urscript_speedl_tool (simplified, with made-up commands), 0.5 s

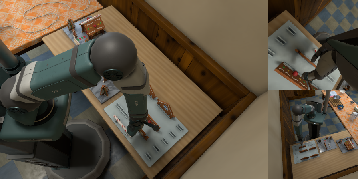R 104 892 246, 46 80 39, -61 60 -51, 24, tips 16 8 125, 20 49 107, 6 44 68. Base. Camera 998, 7 89 45, 100 -8 0

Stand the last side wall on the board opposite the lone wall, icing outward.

speedl(in_tool([0.001, 0.005, 0.006, 0.00, 0.00, 0.01]), a=5)
rq_move(215)
set_thumb([0.000, 0.021, -0.001])
set_index([0.000, 0.000, 0.000])
set_middle([0.000, 0.000, 0.000])
set_base([0.000, 0.000, 0.000])
